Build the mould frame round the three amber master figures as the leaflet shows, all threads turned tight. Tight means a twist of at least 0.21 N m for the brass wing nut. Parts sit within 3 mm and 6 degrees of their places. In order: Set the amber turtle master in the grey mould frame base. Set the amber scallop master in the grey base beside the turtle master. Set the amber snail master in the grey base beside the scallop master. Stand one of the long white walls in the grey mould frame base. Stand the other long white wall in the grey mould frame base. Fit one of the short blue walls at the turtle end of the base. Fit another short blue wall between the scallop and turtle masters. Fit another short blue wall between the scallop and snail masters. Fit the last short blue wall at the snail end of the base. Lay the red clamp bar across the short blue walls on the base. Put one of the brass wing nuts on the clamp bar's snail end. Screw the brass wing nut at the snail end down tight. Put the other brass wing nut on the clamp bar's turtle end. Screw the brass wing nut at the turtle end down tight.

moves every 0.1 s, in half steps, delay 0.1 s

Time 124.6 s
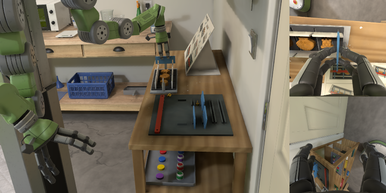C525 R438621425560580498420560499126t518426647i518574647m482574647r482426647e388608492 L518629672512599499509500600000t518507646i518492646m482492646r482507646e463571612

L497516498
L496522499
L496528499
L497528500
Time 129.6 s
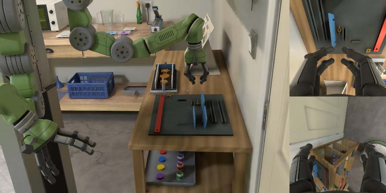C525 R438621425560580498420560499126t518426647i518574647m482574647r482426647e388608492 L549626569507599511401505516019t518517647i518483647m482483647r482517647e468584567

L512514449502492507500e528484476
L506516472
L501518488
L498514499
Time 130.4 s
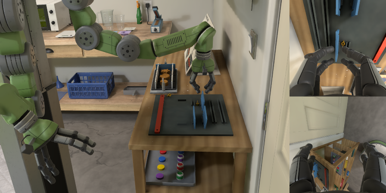C525 R438621425560580498420560499126t518426647i518574647m482574647r482426647e388608493 L552631559501599512401500510019t518517647i518483647m482483647r482517647e475582561

hold
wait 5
L503514500
L506528499
L506534499
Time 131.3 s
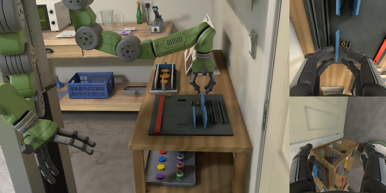C525 R438621425560580498420560499126t518426647i518574647m482574647r482426647e388608493 L552633559501599512401500510019t518517647i518483647m482483647r482517647e476582561

L502532501
L499524502
L497512500
L496504499500500500500
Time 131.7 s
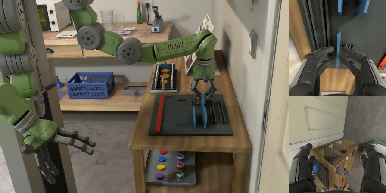C525 R438621425560580498420560499126t518426647i518574647m482574647r482426647e388608493 L553640559501599512401500510019t518517647i518483647m482483647r482517647e476585561

L493502499
L492502501
L493502502
hold
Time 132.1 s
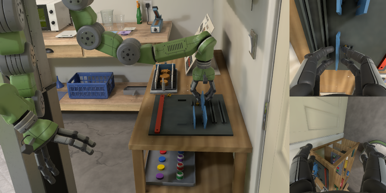C525 R438621425560580498420560499126t518426647i518574647m482574647r482426647e388608493 L552641559501599512401500510019t518517647i518483647m482483647r482517647e475585561

hold
L497498500
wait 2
Lt500497500i500504500m500503500r500497500
Lt500495500i500506500m500505500r500495500
Lt500495500m500505500
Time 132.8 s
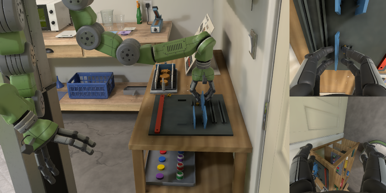C525 R438621425560580498420560499126t518426647i518574647m482574647r482426647e388608493 L552641560501599512401500510016t518516647i518484647m482484647r482516647e475585562

Lt500495500i500506500m500505500r500495500
Lt500495500i500506500m500505500r500495500
Lt500495500i500506500m500505500r500495500
Lt500495500i500506499m500505500r500495500
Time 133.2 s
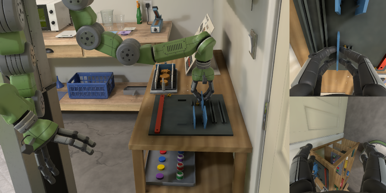C525 R438621425560580498420560499126t518426647i518574647m482574647r482426647e388608493 L552641560501599512401500510003t518510647i518491647m482490647r482510647e475585562

Lt500498499i500504498m500502499r500498499
Lt500492496i500513494m500511495r500489495
Lt500486492i500522488m500521489r500480489
Lt500481490i500527484m500526485r500474485
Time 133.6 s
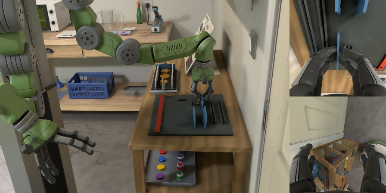C525 R438621425560580498420560499126t518426647i518574647m482574647r482426647e388608493 L552641560501599512401500510000t518508646i518492647m482492647r482508646e475585562

Lr500475486
Lt500483491
Lm500524486
hold
L498496499
L498484499
L497468500
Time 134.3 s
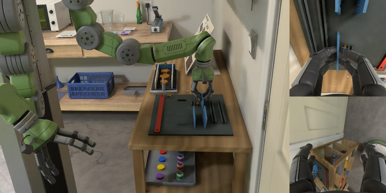C525 R438621425560580498420560499126t518426647i518574647m482574647r482426647e388608493 L552641559501599512401500510000t518508646i518493647m482493646r482508646e475585562

L496444505
L493426512498502499500
L481426544494512495500
L466442580492526491500
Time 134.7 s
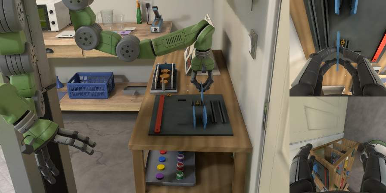C525 R438621425560580498420560499126t518426647i518574647m482574647r482426647e388608493 L551628562503599511401501512000t518508646i518493647m482493646r482508646e475582562

L458462597493538487500
L458476599495548486500
Re500502500 L458486599502554491500e448500531
L460492598508556493500e459496527
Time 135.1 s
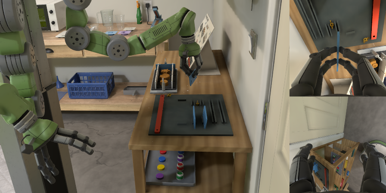C525 R438621425560580498420560499126t518426647i518574647m482574647r482426647e388608493 L543620582515599503410512542000t518508646i518493647m482493646r482508646e463583570

Re500502500 L462496595511556499500e467492523
L461496596515556504500
L459498595516556505500
L461498596516554505500
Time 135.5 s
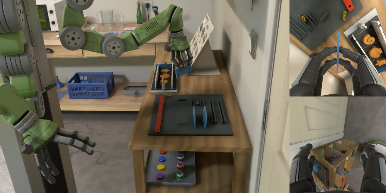C525 R438621425560580498420560499126t518426647i518574647m482574647r482426647e388608492 L535619603517598505436507576000t518508646i518493647m482493646r482508646e456581576

L460500598514554508500
L461500596511556509500
L461502596508556509500
L461504596504554508500
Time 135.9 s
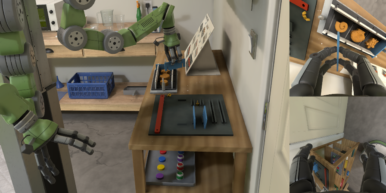C525 R438621425560580498420560499126t518426647i518574647m482574647r482426647e388608492 L527620625514599507472498596000t518508646i518493647m482493646r482508646e454578581

L462506595499548504500
L463508590496538502500
L468512577496526502500
L475516559499514502500
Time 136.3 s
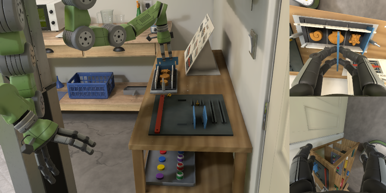C525 R438621425560580498420560499126t518426647i518574647m482574647r482426647e388608492 L519622645512599500505499600000t518508646i518493647m482493646r482508646e456574591

L483520535500506500500
L493520512
L497514500
L497510498
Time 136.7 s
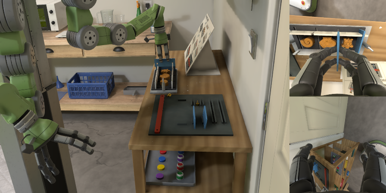C525 R438621425560580498420560499126t518426647i518574647m482574647r482426647e388608492 L516626652512599498509500600000t518508646i518493647m482493646r482508646e457574597

L498506499
L498502499
hold
hold
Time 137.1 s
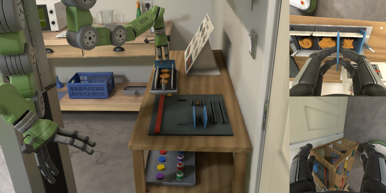C525 R438621425560580498420560499126t518426647i518574647m482574647r482426647e388608492 L516628652512599499509500600000t518508646i518493647m482493646r482508646e456575596

hold
hold
hold
L498500499
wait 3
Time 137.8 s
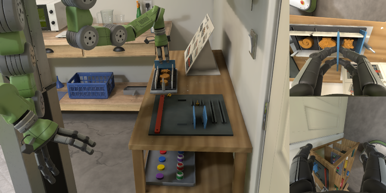C525 R438621425560580498420560499126t518426647i518574647m482574647r482426647e388608492 L516628652512599499509500600000t518508646i518493647m482493646r482508646e456575596

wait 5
L497500498
L497504498
L497504498500502500500
L498504499
L497508500
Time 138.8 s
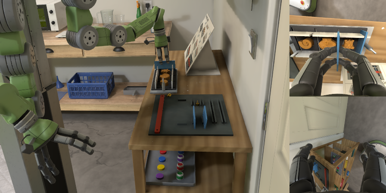C525 R438621425560580498420560499126t518426647i518574647m482574647r482426647e388608492 L516629651512599499510500600000t518508646i518493647m482493646r482508646e456576596

L497516500
L496524499
L497528498
L497528498
